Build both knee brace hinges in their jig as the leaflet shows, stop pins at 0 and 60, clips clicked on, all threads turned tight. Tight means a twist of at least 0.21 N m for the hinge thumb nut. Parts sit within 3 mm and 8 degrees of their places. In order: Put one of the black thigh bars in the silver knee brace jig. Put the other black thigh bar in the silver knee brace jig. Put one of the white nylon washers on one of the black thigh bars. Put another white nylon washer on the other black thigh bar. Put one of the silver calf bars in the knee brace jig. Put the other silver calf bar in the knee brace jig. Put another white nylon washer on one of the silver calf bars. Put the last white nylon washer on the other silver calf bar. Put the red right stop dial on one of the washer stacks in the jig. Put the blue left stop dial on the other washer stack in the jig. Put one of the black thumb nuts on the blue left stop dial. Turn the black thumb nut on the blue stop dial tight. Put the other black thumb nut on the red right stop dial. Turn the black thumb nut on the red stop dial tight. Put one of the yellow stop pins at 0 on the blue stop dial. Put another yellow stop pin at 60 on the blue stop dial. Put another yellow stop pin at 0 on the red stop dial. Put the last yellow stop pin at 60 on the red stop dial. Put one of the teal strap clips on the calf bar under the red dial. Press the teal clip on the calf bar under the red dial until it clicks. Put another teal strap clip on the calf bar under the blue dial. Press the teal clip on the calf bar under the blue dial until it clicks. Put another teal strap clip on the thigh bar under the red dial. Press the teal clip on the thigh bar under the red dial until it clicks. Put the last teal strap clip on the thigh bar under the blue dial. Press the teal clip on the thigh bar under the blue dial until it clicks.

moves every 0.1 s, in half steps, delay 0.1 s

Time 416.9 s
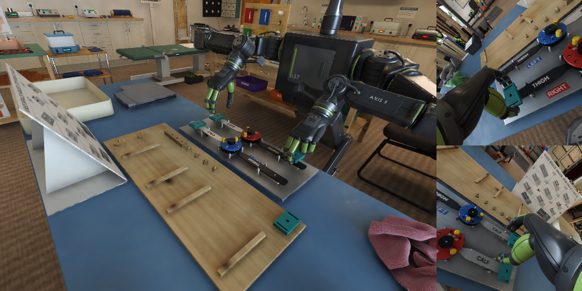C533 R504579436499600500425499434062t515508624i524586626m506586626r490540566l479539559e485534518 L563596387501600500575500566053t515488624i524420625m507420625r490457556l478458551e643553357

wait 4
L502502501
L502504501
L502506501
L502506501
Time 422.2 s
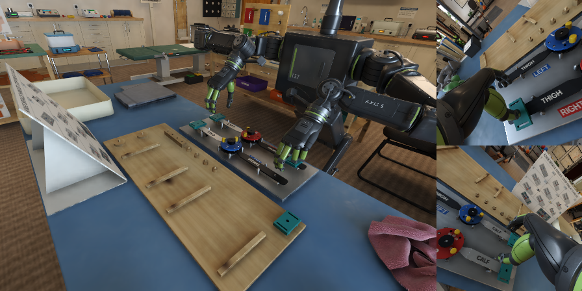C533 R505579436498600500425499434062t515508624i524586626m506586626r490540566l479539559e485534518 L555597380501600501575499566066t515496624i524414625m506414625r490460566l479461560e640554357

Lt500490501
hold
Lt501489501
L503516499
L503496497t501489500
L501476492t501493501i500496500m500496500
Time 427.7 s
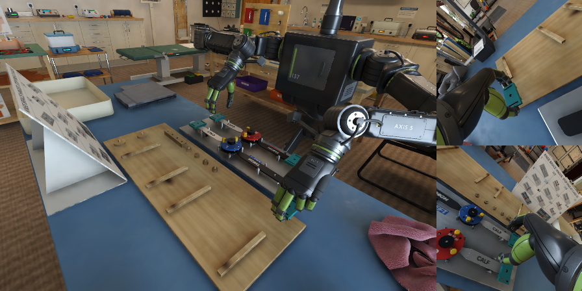C533 R504579436498600500425499434062t515508624i524586626m506586626r490540566l479539559e485534518 L544595339500600499575500566053t515488624i524420625m506420625r490459557l478458551e639552357

L501486595t502483498r500498499
L501496595
L500500592
L500504582
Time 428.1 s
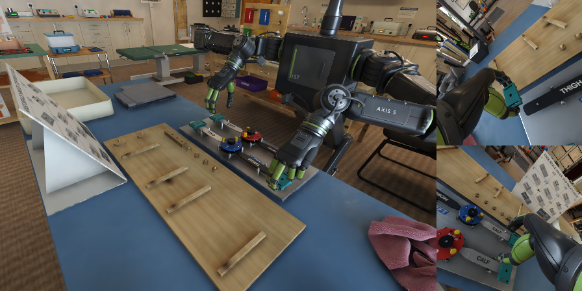C533 R504579436498600500425499434062t515508624i524586626m506586626r490540566l479539559e485534518 L544593360500600500575500566053t515488624i524420625m506420625r490457556l478458551e637552357

L500506565
L501508541
L501510520
L501508507
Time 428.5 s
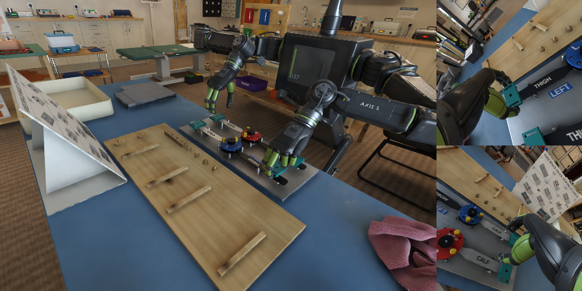C533 R504579436499600500425499434062t515508624i524586626m506586626r490540566l479539559e485534518 L544595369501600500575500566053t515488624i524420625m506420625r490457556l478458551e634554357

hold
hold
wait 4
L500500500
L500502500
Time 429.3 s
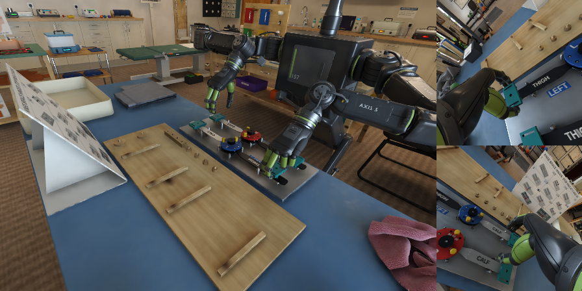C533 R504579436499600500425499434062t515508624i524586626m506586626r490540566l479539559e485534518 L544596369501600500575499566053t515488624i524420625m506420625r490457556l478458551e634554357

L502504501
L502504501497500501500
L502504501
L501506503
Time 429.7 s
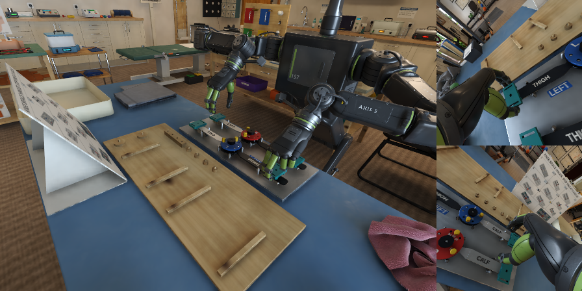C533 R504579436499600500425499434062t515508624i524586626m506586626r490540566l479539559e485534518 L544598369500600499575500566053t515488624i524420625m506420625r490457556l478458551e634555357

L501508503
L502508501
L502506501
L502506501
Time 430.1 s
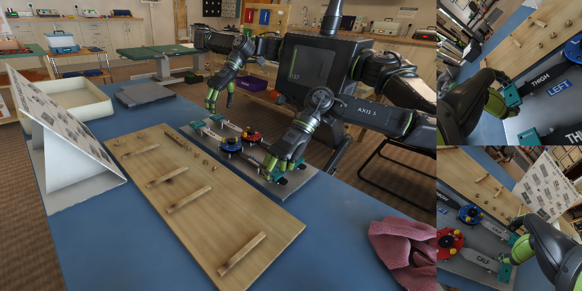C533 R504579436499600500425499434062t515508624i524586626m506586626r490540566l479539559e485534518 L544600369500600499575500566053t515488624i524420625m506420625r490457556l478458551e634556357

L501504503
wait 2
Lt500491500i500504500m500504500
Lt500501500i500501500m500501500
Lt500502500i500498500m500498500
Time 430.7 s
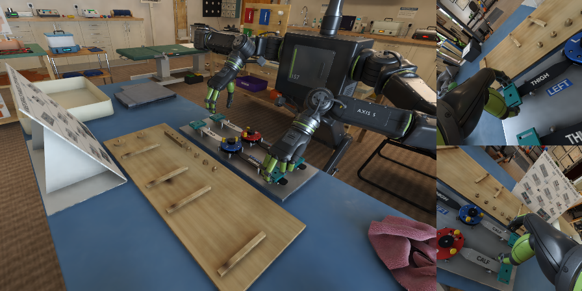C533 R504579436498600500425499434062t515508624i524586626m506586626r490540566l479539559e485534518 L544600369500600499575501566054t515489624i524420625m506420625r490457556l478458551e634556358

Lt500504500i500496500m500496500
Li500496500m500496500
Li500497500m500497500r500500501l500500501
L500498500i500498500m500498500r500502504l500502504
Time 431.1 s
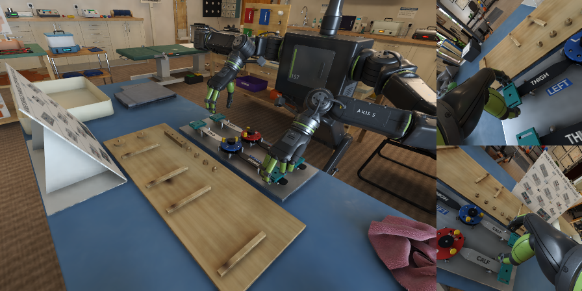C533 R504579436499600500425499434062t515508624i524586626m506586626r490540566l479539559e485534518 L544600369500600499575500566061t515492625i524416625m506416625r490457556l478458551e634556358

Lr500501503l500501503
L502490501r500502506l501502505
L501476503t500499500l501500503
L496472499r500500504l500500503
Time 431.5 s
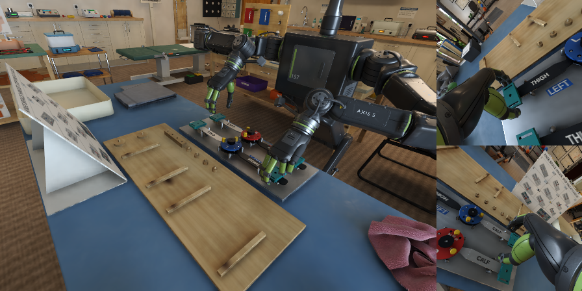C533 R504579436499600500425499434062t515508624i524586626m506586626r490540566l479539559e485534518 L544599369500600499575500566063t515493625i524414625m506414625r490459561l478460555e634556357

L490478494r500500502l500500502
L479488483r500500502e486490498
L468496472r500500502l501500501e478494500
L468502472r500500502l501500501e476498501
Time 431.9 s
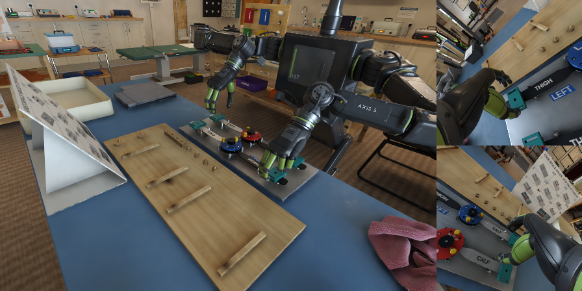C533 R504579436498600500425499434062t515508624i524586626m506586626r490540566l479539559e485534518 L541596366500600499575500566063t515492625i524414625m506414625r490460565l478460558e631554357

L477508482
L490506494l500501501
L498504499
hold
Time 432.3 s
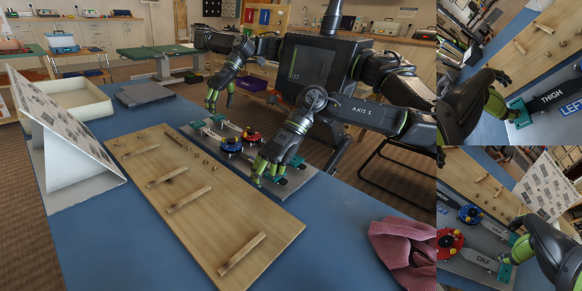C533 R504579436498600500425499434062t515508624i524586626m506586626r490540566l479539559e485534518 L536597363501600499575500566065t514495624i524414625m506414625r490460566l479461559e628554357

Lt501496500
hold
L502506501t501495500
L502512501t501494500
L504516501t501493500
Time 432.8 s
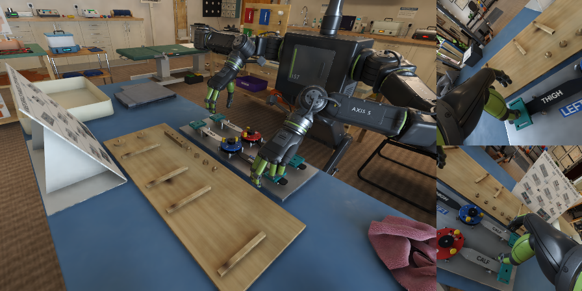C533 R504579436498600500425499434062t515508624i524586626m506586626r490540566l479539559e485534518 L536597362501600499575500566066t514496624i524414625m506414625r490460566l479461559e628554358

L504520501t502492500
L502522501t502492501
Lt502491501
L504522500t503490501
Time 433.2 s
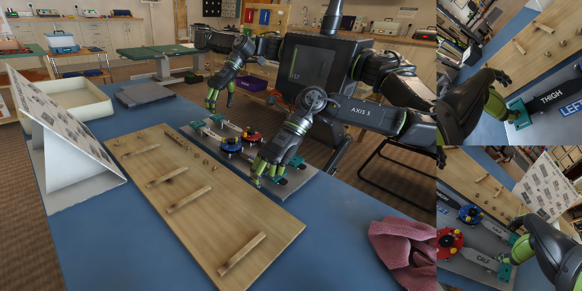C533 R505579436498600500425499434062t515508624i524586626m506586626r490540566l479539559e485534518 L536597363501600500575499566066t513496624i524414625m506414625r490460566l479461559e628554358

L504522500t503489501
Lt504488501
hold
Lt504488501
R498496499 L504508501t504487500
R497492503 L504486501
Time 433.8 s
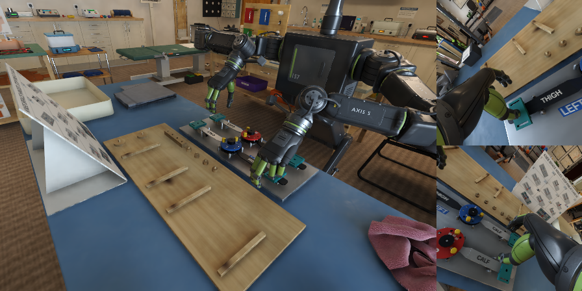C533 R505579436498600500425499434062t515508624i524586626m506586626r490540566l479539559e485534518 L536597363502600500576498565064t514494625i524414625m506414625r490460566l479461559e628554358

R495488507 L505458504t504488500
R495482513 L512432513t500501500
R495474517501500498500 L522420530t498508500
R494470519 L536420551t498509500
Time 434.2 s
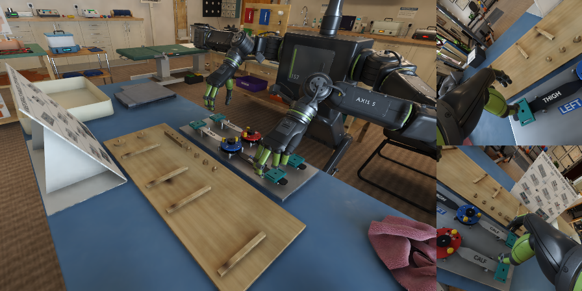C533 R503576438499600500425499434062t515508624i524586626m506586626r490540566l479539559e485532521 L538585365500600499575500566057t517486625i524414625m506414625r490460566l479461559e629550357

R492468520 L544428563e509464495
R490470520 L548438569
R491474516 L546452564
R493478512 L539464554
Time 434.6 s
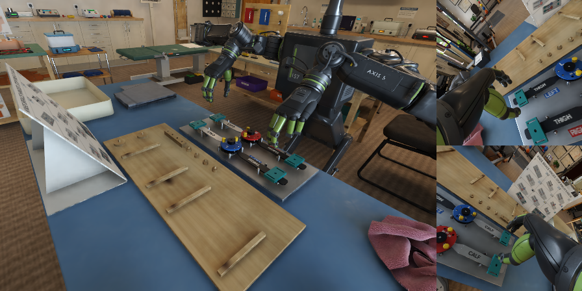C533 R501570442499600500425500434062t515508624i524586626m506586626r490540566l479539559e486530526 L548572379500600499575501566062t516492624i524414625m506414625r490460566l479461559e630543356

R496484509 L528474537
R498490506 L516482524
L510490513
R501496503
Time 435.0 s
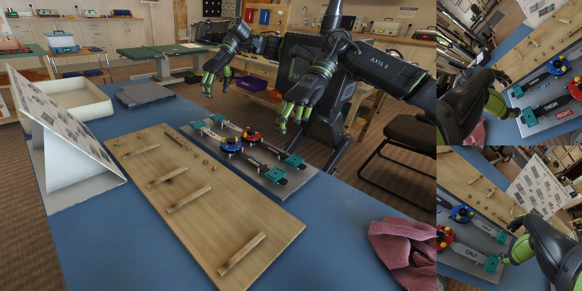C533 R500567443499600500425500434062t515508624i524586626m506586626r490540566l479539559e486529528 L552568385500600499575501566062t516492624i524414625m506414625r490460566l479461559e629541356

hold
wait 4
R503498499
hold
hold
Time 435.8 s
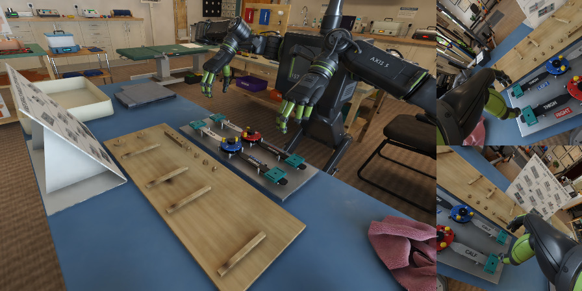C533 R500567443499600500425500434062t515508624i524586626m506586626r490540566l479539559e486529527 L552568385500600499575500566062t516492624i524414625m506414625r490460566l479461559e629541356

hold
hold
hold
hold
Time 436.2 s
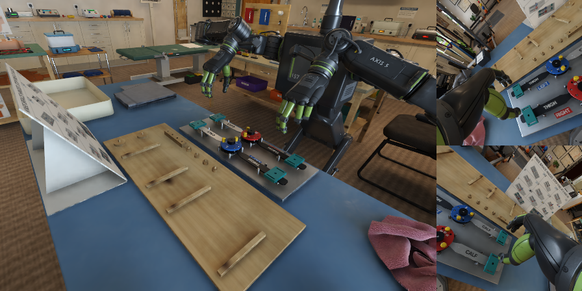C533 R500567443499600500425500434062t515508624i524586626m506586626r490540566l479539559e486529527 L552568385500600499575500566062t516492624i524414625m506414625r490460566l479461559e629541356

hold
hold
hold
hold
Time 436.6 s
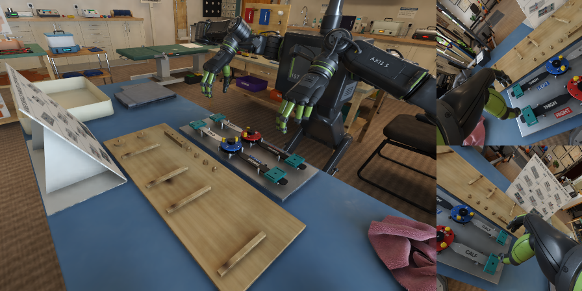C533 R500567443499600500425500434062t515508624i524586626m506586626r490540566l479539559e486529527 L552568385500600499575500566062t516492624i524414625m506414625r490460566l479461559e629541356

done
